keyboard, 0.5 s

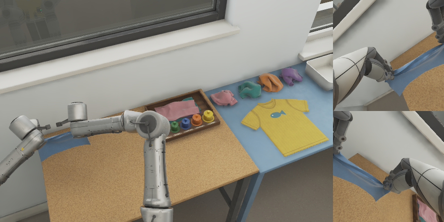R -430 1110 943, 0 100 0, -37 0 93, 0, tips 17 43 135, 25 54 136, 8 52 136, -11 51 131. L -600 1111 876, 0 100 0, 38 0 -93, 0, tips 17 -40 136, 25 -51 135, 5 -51 135, -12 -51 131. Base. Camera 1338, -1 73 68, 100 2 0

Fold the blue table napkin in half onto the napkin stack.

R> a1 s1 L> a1 s1 B 1 -27 0.0
